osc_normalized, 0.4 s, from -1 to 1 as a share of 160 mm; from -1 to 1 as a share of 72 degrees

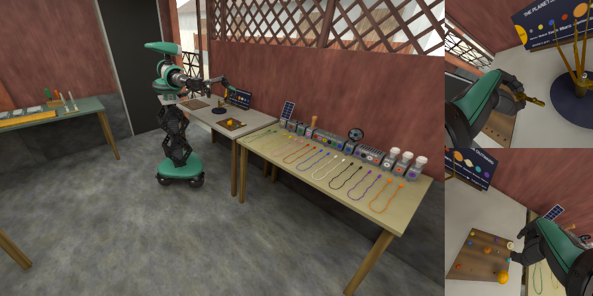R 500 -316 1071, 0 0 -100, 100 2 0, 20, tips 15 22 125, 15 72 125, 6 43 74, -10 40 66, -21 39 60. L 442 170 960, 5 -2 -100, -66 -75 -2, 15, tips 15 -32 124, 24 -63 125, 6 -62 125, -11 -42 56, -22 -42 51. Base. Camera -320 -1976 1659, 34 78 -53, 92 -40 -1

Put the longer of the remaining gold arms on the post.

[0.000, 0.000, 0.000, 0.000, 0.000, 0.000, 0.58, 0.000, 0.000, 0.000, 0.000, 0.000, 0.000, 0.000, 0.000, 0.000, 0.000, 0.000, 0.000, 0.000, 0.000, 0.000, 0.275, -0.380, 0.107, -0.003, -0.002, -0.213, 0.98, 0.000, 0.000, 0.000, 0.000, 0.000, 0.000, 0.000, 0.000, 0.000, 0.000, 0.000, 0.000, 0.000, 0.000, 0.000, 0.000, 0.000, 0.000]
